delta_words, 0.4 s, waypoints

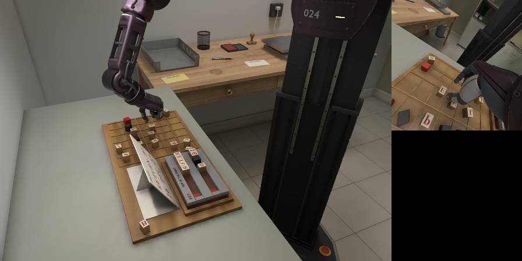R -139 514 833, -6 98 19, 94 -1 34, 16, tips 13 20 105, 13 59 105, 6 37 62, -8 34 55, -18 33 50. Base. Camera 591, 0 56 83, 100 0 0

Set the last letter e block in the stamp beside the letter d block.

R left 7 down 36 away 14 ccw 2 tipleft 1 close 1t500500500i500500500m500500499r500500500l500500499 B500500500
